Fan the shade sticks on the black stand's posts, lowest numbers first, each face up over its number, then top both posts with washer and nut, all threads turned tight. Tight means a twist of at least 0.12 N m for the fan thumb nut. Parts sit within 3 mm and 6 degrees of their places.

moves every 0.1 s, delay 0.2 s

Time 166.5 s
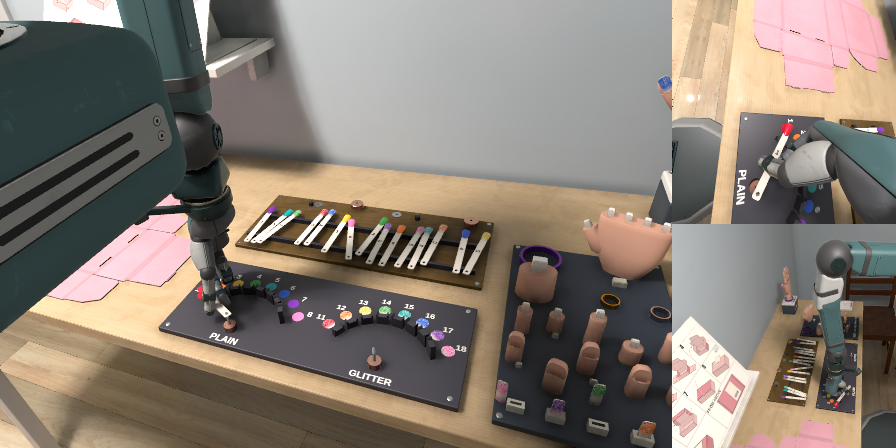C534 R455610371527582449464558573000t543545620i521546620m505540564e455462382

R500505500
hold
R500501501
hold
hold
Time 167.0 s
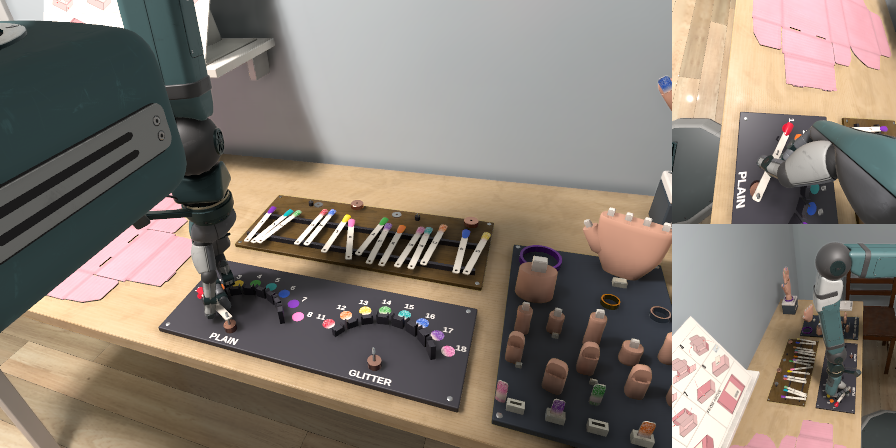C534 R455612372527582449465558574000t544544620i521545619m505540564e455464382

hold
Rt500501500
hold
hold
hold
Rt500501500
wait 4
Rt512502496
hold
Rt511501496
R501500500t503500498
Rt499500500
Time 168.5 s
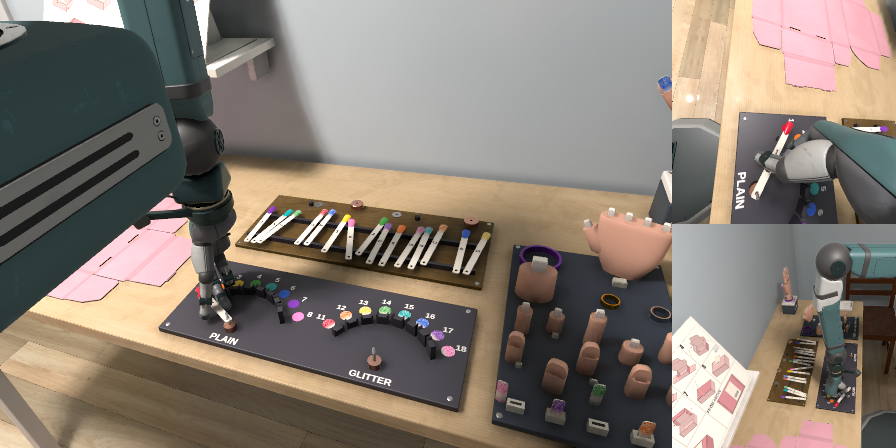C534 R455612372527582449465558574000t555546617i521546620m505540564e455464382

hold
hold
R500500501t499500501
hold
R501500501
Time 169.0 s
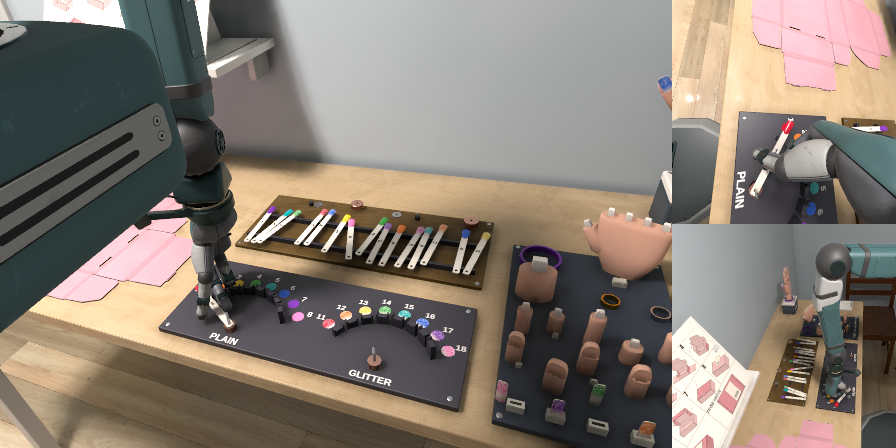C534 R455612372527582449465558574000t556546617i521546620m505540564e455464382

hold
hold
hold
R501488500500501500500
R504477502500503500500
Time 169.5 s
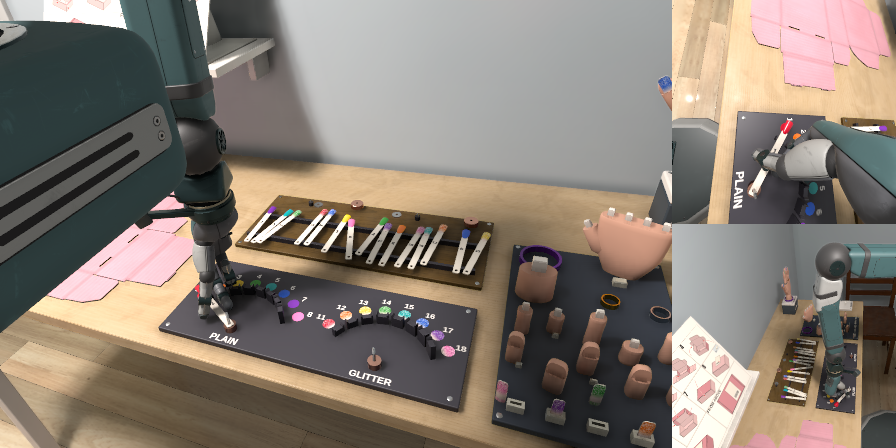C534 R455612372527582449465558574000t555546618i521546620m505540564e455464382

R515476506500509500500
R526483509500515500500
R534491512501518500500
R536496513501519500500
R536499513501519500500
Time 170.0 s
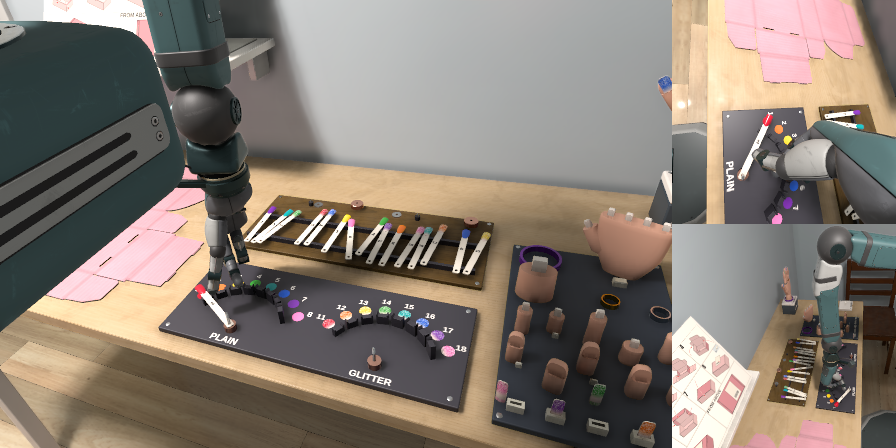C534 R466603376515582445482557580000t555546618i521546620m505540564e465455378

R537500513501519500500
R539500514501518500500
R540500514501518500500
R541500514501518500500
R542500515501519500500
